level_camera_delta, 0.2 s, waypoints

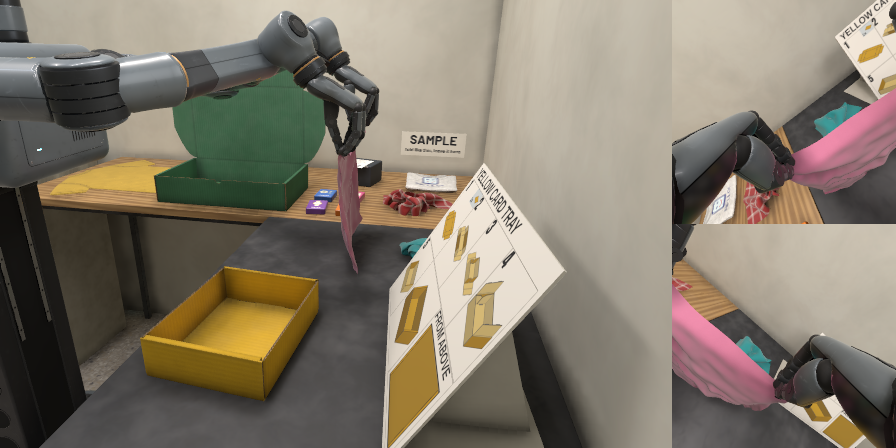R 16 172 877, 0 100 0, 99 0 -10, 0, tips 15 41 124, 24 49 124, 6 51 125, -13 48 121. L 59 161 1102, -1 100 -1, -98 0 18, 0, tips 16 -36 122, 23 -46 123, 6 -49 124, -13 -48 121. Base. Camera 444, 0 35 93, 100 -1 0

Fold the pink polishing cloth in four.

R502482500t503514496i499492497m500495498r499501500 L503486500500500500501t502491497i499505498m500502499r499499500 B500500500
